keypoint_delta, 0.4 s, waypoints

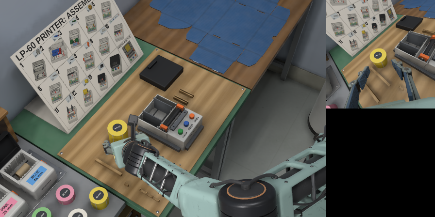R -119 1037 676, -25 71 66, 94 1 35, 78. Base. Camera 1093, 0 79 61, 100 0 0

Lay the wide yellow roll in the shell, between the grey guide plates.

R493521519504500502496500499
